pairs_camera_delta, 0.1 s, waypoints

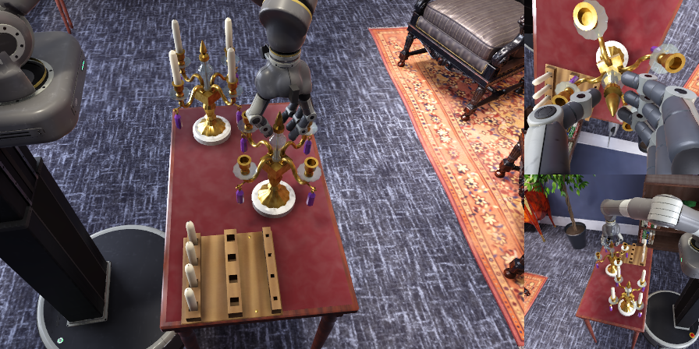R 39 -110 888, -2 63 78, 94 -25 23, 33, tips 0 -28 175, 30 21 177, 0 28 178, -30 21 176. Base. Camera 917, 2 -63 -78

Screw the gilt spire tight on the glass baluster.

position x=+0 y=-2 z=+1 rotation rx=+0.1 ry=-2.7 rz=-3.3 grip=+1 thumb thumb_x=+0 thumb_y=-2 thumb_z=+0 index index_x=+0 index_y=+5 index_z=+1 middle middle_x=+0 middle_y=+0 middle_z=+0 ring ring_x=+0 ring_y=+4 ring_z=+1 | base forward=+0 left=+0 turn_left=+0.0
